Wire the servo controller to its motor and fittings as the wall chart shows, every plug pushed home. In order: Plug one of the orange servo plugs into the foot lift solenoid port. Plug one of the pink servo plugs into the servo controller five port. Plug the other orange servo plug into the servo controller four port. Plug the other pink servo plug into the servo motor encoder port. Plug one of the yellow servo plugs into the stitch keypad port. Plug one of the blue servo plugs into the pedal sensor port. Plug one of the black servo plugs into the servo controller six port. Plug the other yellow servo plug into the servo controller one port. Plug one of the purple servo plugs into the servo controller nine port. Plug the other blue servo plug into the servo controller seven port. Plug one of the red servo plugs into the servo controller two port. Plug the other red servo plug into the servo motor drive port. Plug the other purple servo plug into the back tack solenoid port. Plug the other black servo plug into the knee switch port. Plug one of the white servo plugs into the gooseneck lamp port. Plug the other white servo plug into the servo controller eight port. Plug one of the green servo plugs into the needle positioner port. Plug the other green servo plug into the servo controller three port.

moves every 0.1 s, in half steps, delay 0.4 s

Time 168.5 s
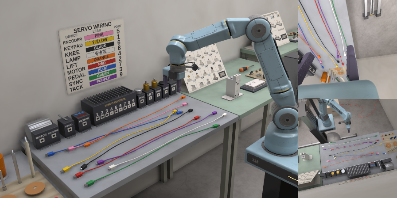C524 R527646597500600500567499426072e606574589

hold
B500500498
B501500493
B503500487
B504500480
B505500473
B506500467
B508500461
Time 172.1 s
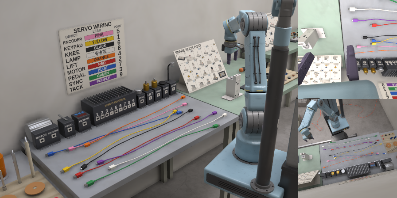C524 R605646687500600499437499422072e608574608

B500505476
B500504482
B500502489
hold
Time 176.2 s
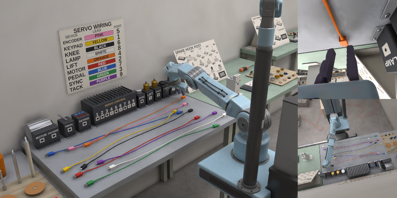C524 R542715745529591531427500568025e555653654

R500500500500498500475
hold
hold
hold
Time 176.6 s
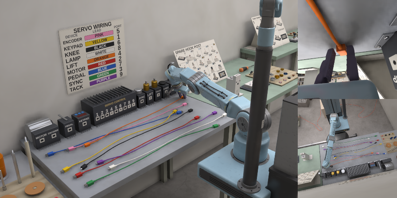C524 R544721747529591531427500568025e558659656

hold
hold
hold
hold
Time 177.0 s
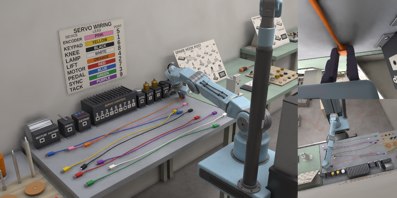C524 R544721747528591531426500568016e558659656

R498468498500492500500
R492438494500482500500
R480428482500466500500
R468446472500452500500
R458462464500444500500
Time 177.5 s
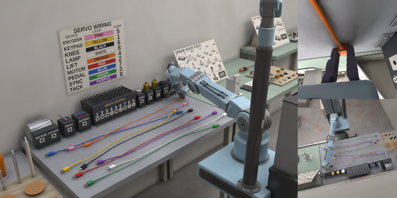C524 R544721747528591531426500568016e558659656

R452474458500440498500
R452488458500442498500
R452494458500440500500
R454498458500440500500
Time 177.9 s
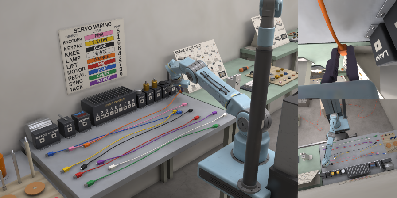C524 R540708744520591537412500548016e555639651

R456498458500442500500
R452500456500440500500
R452500456500440500500
R446502452500440502500
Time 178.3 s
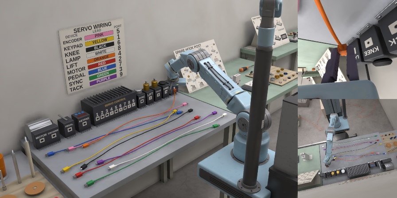C524 R531704736505591542400501510016e557624645

R438504446500442502500
R434514450500460500500
R432530458500482500500
R446536484
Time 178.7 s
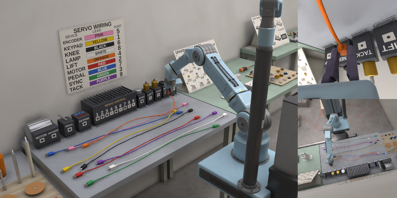C524 R519704725483590539409501459016e563617644

R466530510
R486518516
R494508506500500500500
hold
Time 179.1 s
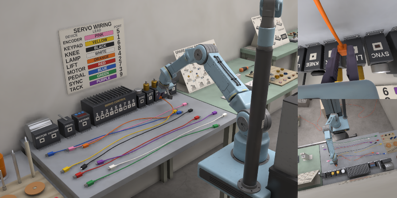C524 R504708715472590532425500434016e563618645

hold
hold
R502500506
R502500512500498498500
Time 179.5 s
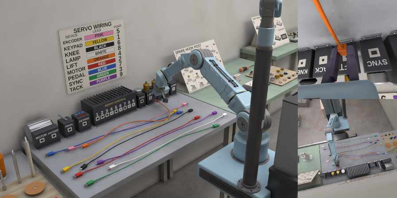C524 R500712717472590532425500434016e559624646

R494500514
R486498516500500500500
R484500514
R488502514
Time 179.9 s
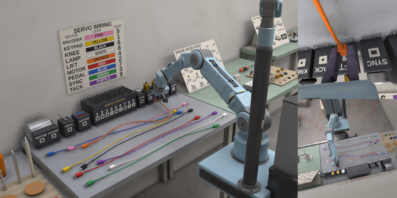C524 R500712717472590532425500434016e559624646

R490500512
R490500514
R488500516502500502500
R486500518
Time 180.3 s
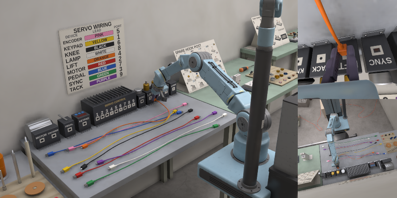C524 R498712720472591532425500433016e558628648

R484500520504500504500
R484500520506500504500
hold
hold
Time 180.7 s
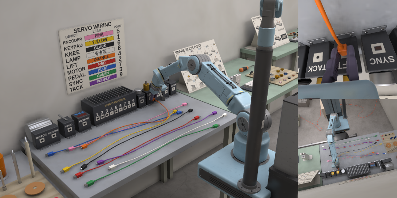C524 R496712722472591532425500433016e557632649

R494500510504500502500
R500500502500500500500
R502500500
R502500500500500500510
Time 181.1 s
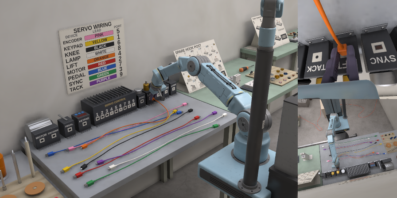C524 R495712723472591531425500434016e556633649

R502500500500500500505
hold
hold
R504496498
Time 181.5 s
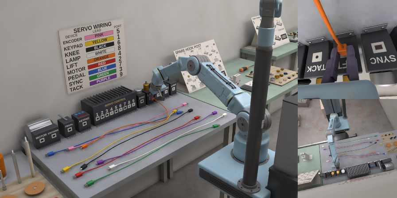C524 R495712723472591531425500434016e556632649

R512478490500502500500e514472496
R522460484500508500504
R536456482500526500500
R546470482500546500500
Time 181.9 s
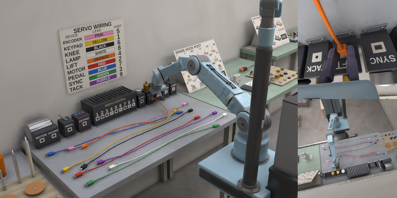C524 R495712723472591531425500434021e556632649

R550480486500556500500
R548488490500556500500
R546496492500556500500
R546498492500558500500
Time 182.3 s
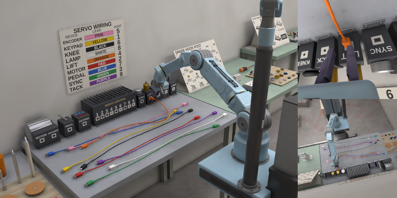C524 R500705720475591534419500441025e559623645

R544498494500556500500
R544500496500556500500
R544502496500556498500
R544504496498558498500
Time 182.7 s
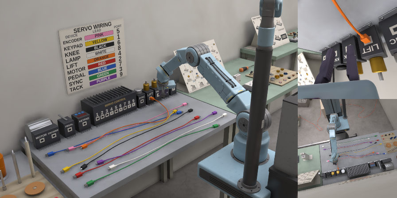C524 R510703718489591541403499475025e553615636

R546504496498556500500
R550506496500556500500
R554514498500556500500
R552522500500554500500
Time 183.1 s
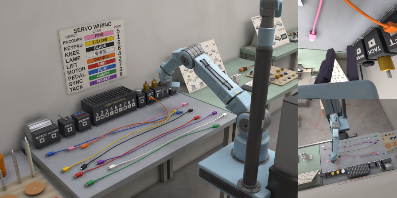C524 R520702716507590542401499517025e546616630

R546530504500544500500
R528534508500528500500
R514522506500514500500
hold
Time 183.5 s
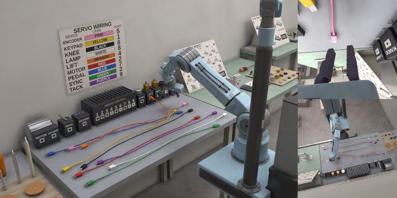C524 R532704715525591534421500561025e542619629

hold
R500500502
R502504504
R514526512500504500500
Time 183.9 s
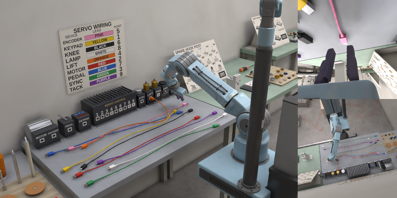C524 R539710716533591526438500578025e540625633

R526550520500508500500
R526552520498506500500
R516538512
R508520506500502500500
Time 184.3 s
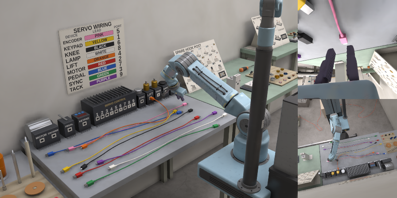C524 R539710717533591527438499578025e541626633

hold
hold
R500500500500500500475
hold
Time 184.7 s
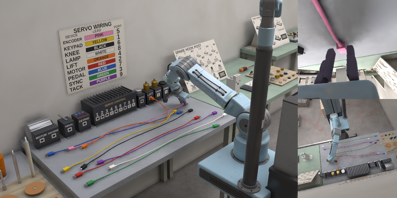C524 R544720720534591524441500581025e542633638

hold
hold
hold
hold
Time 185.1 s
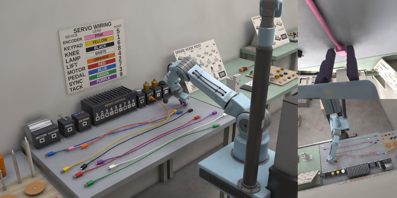C524 R544721721534591524442500581025e542634639

hold
hold
R498470498500494500500
R492440496500488500500
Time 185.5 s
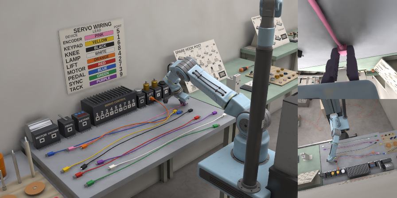C524 R544721721534591524442500581016e542634639

R468426482502472500500
R440434466500456498500
R424456456500448498500
R418480454500444500500
R418496454500444500500
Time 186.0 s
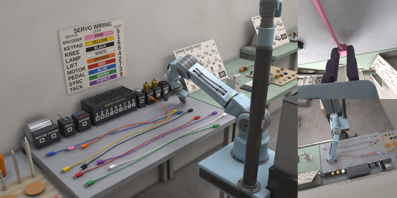C524 R543714720533591526438500579016e543629637

R420498452500444500500
R422500454500444500500
R426500456500444500500
R426500456500444500500
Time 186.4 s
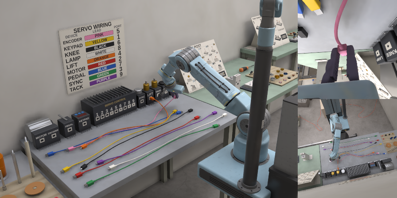C524 R528704712521591537414500550016e541617627

R426500456500444500500
R422498456500444502500
R422500454500442502500
R418500450500444500500
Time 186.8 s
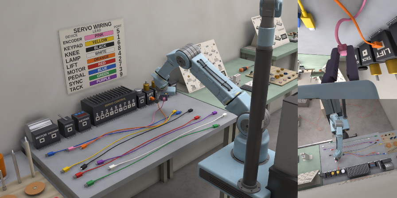C524 R513704703507591542401500515016e541611621

R410500446500444500500e506506514
R404500444500452500500e496516510
R404502446500464502500
R398504445500480502500
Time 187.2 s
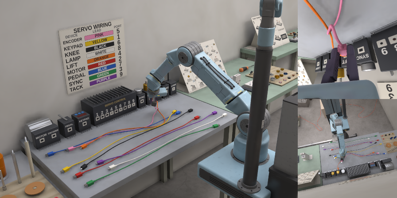C524 R494704692486590540406500467016e543609621

R398506447
R414522460
R434536478
R456534502
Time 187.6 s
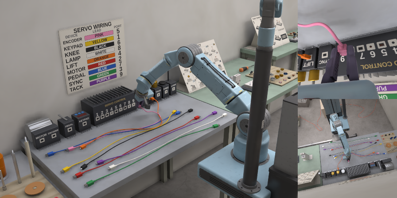C524 R473704680473590533423500436016e541612623

R472524516
R488512514
hold
hold
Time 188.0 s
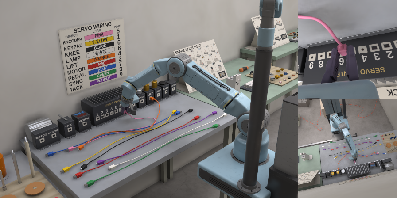C524 R456708672472590532425500434016e530623618

hold
hold
R494502510500500498500
R488502518498500498500
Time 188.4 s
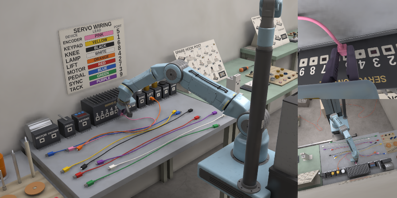C524 R451712674471590532425500434016e527629619

R488502518
R490498514
R490500512
R488502516
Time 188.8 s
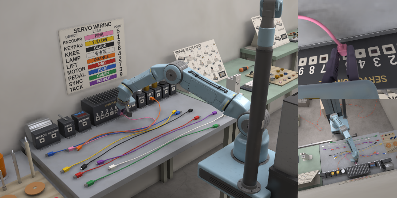C524 R450712676472591532425500434016e527630619

R488502516502500502500
R486502518504500502500
R484502520504500502500
R484502520506498504500
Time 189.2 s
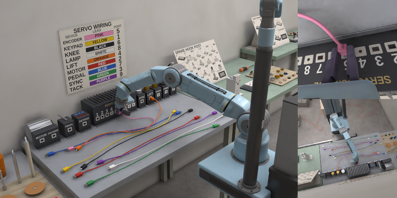C524 R447712678472591531425500434016e526635621

R484502522
hold
hold
hold
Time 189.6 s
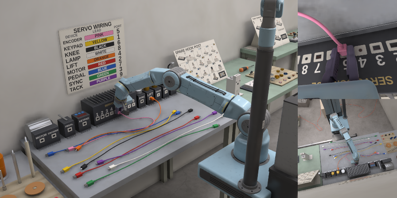C524 R446712679473591531425500434016e525639622

R492502510502500504500
R500500502500500500500
R502500500
R502502500500500500510
R502500500500500500505
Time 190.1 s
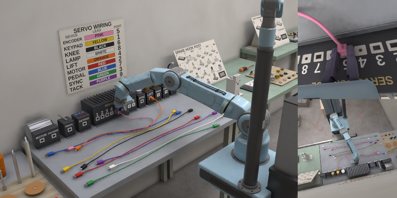C524 R446712679473591531425500434016e525640622

hold
hold
R504496498
R512474488
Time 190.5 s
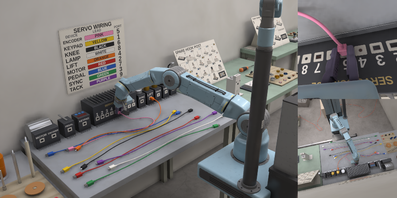C524 R446712679473591531425500434016e525638622

R524450474
R540448456
R550470444
R538486458
